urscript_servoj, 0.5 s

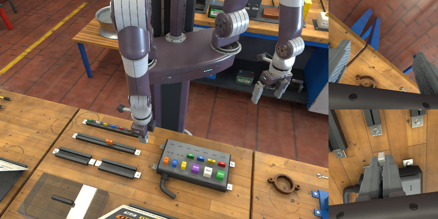R joints 13 27 31 126 6 -3 -75, 297 -244 108, 0 -1 -100, -83 55 0, 8. L joints 14 1 35 120 0 24 -13, 318 252 216, 0 0 -100, 0 100 0, 94. Torso joints 833. Base. Camera 816 -319 855, -64 20 -74, 29 96 0
servoj([0.2233, 0.4634, 0.5422, 2.1949, 0.1007, -0.0607, -1.3063]) # right
rq_move(233) # right
servoj([0.2399, 0.0185, 0.6037, 2.1028, -0.0047, 0.4168, -0.2356]) # left
rq_move(0) # left
set_torso([0.833])
set_base([0.000, 0.000, 0.0000])

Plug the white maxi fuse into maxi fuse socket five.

servoj([-0.1446, 0.6321, 0.3988, 2.0526, -0.0008, 0.0544, -0.8381]) # right
rq_move(255) # right
servoj([0.2416, 0.0056, 0.6314, 2.0877, -0.0004, 0.4175, -0.2412]) # left
set_torso([0.834])
set_base([0.000, 0.000, 0.0001])
